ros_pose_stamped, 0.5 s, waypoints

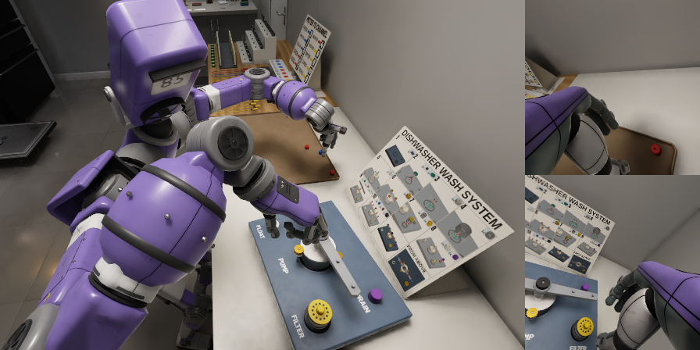R 421 -239 332, 0 0 -100, 100 0 0, 39, tips 15 20 125, 24 74 126, 6 74 126, -10 40 66. L 557 315 121, 1 0 -100, -42 -91 0, 44, tips 15 -17 124, 23 -76 125, 6 -76 125, -10 -40 66. Base. Camera 402 -534 730, -8 74 -66, 99 10 -1
right_pose: {position: {x: 0.4210, y: -0.2388, z: 0.3320}, orientation: {x: 0.707, y: 0.708, z: -0.001, w: 0.000}}
right_gripper: {position: 0.0393}
right_thumb: {thumb_x: 0.0152, thumb_y: 0.0196, thumb_z: 0.1247}
right_index: {index_x: 0.0241, index_y: 0.0742, index_z: 0.1258}
right_middle: {middle_x: 0.0059, middle_y: 0.0735, middle_z: 0.1257}
right_ring: {ring_x: -0.0099, ring_y: 0.0401, ring_z: 0.0658}
left_pose: {position: {x: 0.5566, y: 0.3149, z: 0.1208}, orientation: {x: -0.976, y: 0.216, z: -0.003, w: 0.001}}
left_gripper: {position: 0.0442}
left_thumb: {thumb_x: 0.0147, thumb_y: -0.0172, thumb_z: 0.1242}
left_index: {index_x: 0.0233, index_y: -0.0765, index_z: 0.1249}
left_middle: {middle_x: 0.0062, middle_y: -0.0763, middle_z: 0.1249}
left_ring: {ring_x: -0.0103, ring_y: -0.0401, ring_z: 0.0658}
base: {forward: 0.0000, left: 0.0000, turn_left: 0.000}

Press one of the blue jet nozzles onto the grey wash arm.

right_pose: {position: {x: 0.4209, y: -0.2387, z: 0.3319}, orientation: {x: 0.707, y: 0.708, z: -0.001, w: 0.000}}
right_gripper: {position: 0.0399}
right_index: {index_x: 0.0240, index_y: 0.0745, index_z: 0.1258}
right_ring: {ring_x: -0.0099, ring_y: 0.0402, ring_z: 0.0655}
left_pose: {position: {x: 0.5506, y: 0.3363, z: 0.1151}, orientation: {x: -0.991, y: 0.135, z: -0.002, w: -0.001}}
left_gripper: {position: 0.0444}
left_thumb: {thumb_x: 0.0148, thumb_y: -0.0172, thumb_z: 0.1243}
left_index: {index_x: 0.0233, index_y: -0.0765, index_z: 0.1251}
left_middle: {middle_x: 0.0061, middle_y: -0.0768, middle_z: 0.1255}
left_ring: {ring_x: -0.0103, ring_y: -0.0404, ring_z: 0.0657}
base: {forward: -0.0003, left: 0.0002, turn_left: 0.000}
